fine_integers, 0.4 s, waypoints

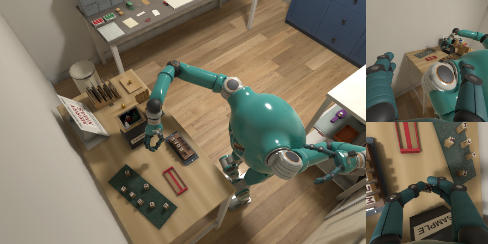R 561 -99 99, 24 41 -88, 94 14 32, 7, tips 0 -12 144, 12 8 144, -12 16 147. L 0 302 311, 94 -32 -9, -32 -95 -2, 126, tips 0 75 145, 12 -74 147, -12 -74 147. Base. Camera 586 529 1245, -16 -53 -84, -94 33 -3
56092,-9906,9870,-18679,-23186,-7495,737,0,-1234,14413,1151,807,14444,-1152,1619,14657,-28,30213,31063,21447,-3668,19691,12610,0,7513,14545,1151,-7408,14653,-1151,-7408,14653,0,0,0

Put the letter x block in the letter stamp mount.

43931,-12798,9468,-13599,-26727,-7126,0,0,-671,14167,1152,782,14434,-1151,802,14371,-28,30216,31076,21452,-3664,19692,12610,0,7516,14543,1152,-7410,14652,-1151,-7410,14652,11,-20,0
